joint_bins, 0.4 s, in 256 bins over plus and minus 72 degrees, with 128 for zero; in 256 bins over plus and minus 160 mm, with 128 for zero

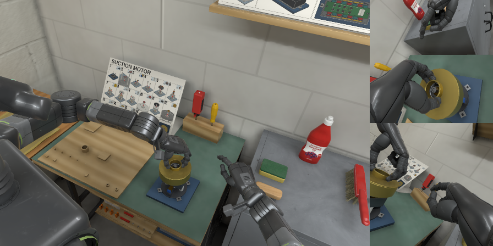R joints 94 55 -125 88 -138 -29 -133, 553 -186 153, 33 56 -76, 49 58 65, 0, tips 33 78 95, 29 110 121, 6 40 64, -10 37 58, -22 37 55. L joints 76 24 -81 104 49 -72 48, 475 -23 153, 1 2 -100, -84 55 0, 38, tips 15 -20 124, 24 -72 125, 6 -74 125, -10 -43 56, -22 -42 51. Torso joints 318. Base. Camera -24 -387 868, 63 43 -64, 61 -79 7

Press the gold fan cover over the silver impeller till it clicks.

128 128 128 128 128 128 128 0 128 128 128 128 128 128 128 128 128 128 128 128 128 128 128 127 128 127 127 127 129 128 62 128 128 128 128 128 128 128 128 128 128 128 128 128 128 128 128 128 128 128
